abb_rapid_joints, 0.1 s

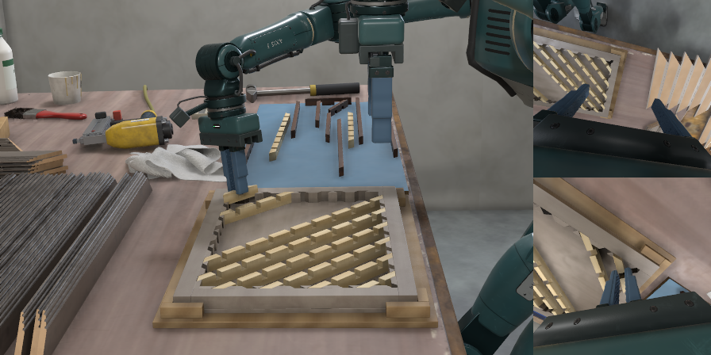R joints 83 3 -93 53 -85 82 4, 543 11 51, -10 11 -99, 69 -70 -15, 11. L joints 2 96 21 114 106 -108 27, 328 420 266, 0 -1 -100, 1 100 -1, 110. Torso joints 365. Base. Camera 380 1418 516, 8 -95 -30, -100 -7 -4
T_ROB_R: MoveAbsJ [82.7,3.2,-93.3,52.8,-85.1,81.9,4.4], vmax, fine, tool0;
T_ROB_R: g_MoveTo 11.1;
T_ROB_L: MoveAbsJ [2.0,95.9,20.7,114.4,105.7,-107.6,27.4], vmax, fine, tool0;
T_ROB_L: g_MoveTo 110.0;
Set_torso [365.5];
Set_base [0.0,0.0,0.0];

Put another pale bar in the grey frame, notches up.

T_ROB_R: MoveAbsJ [83.5,3.0,-95.5,55.7,-88.2,80.8,8.0], vmax, fine, tool0;
T_ROB_R: g_MoveTo 0.0;
T_ROB_L: MoveAbsJ [1.9,96.0,20.6,114.4,105.8,-107.4,27.4], vmax, fine, tool0;
Set_base [0.0,0.1,0.0];
